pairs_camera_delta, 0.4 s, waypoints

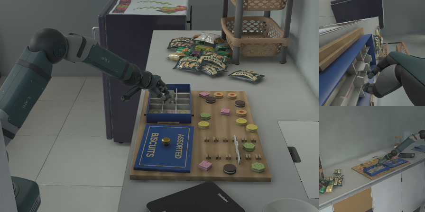R 33 -31 1683, 66 63 40, 5 -57 82, 8, tips 15 31 124, 16 63 125, 6 45 67. Base. Camera 783, -1 -90 -44

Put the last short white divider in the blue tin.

position x=+0 y=-13 z=-7 grip=+1 thumb thumb_x=+0 thumb_y=+0 thumb_z=+0 index index_x=-1 index_y=+1 index_z=+1 middle middle_x=+0 middle_y=-1 middle_z=+6 | base forward=+0 left=+0 turn_left=+0.0
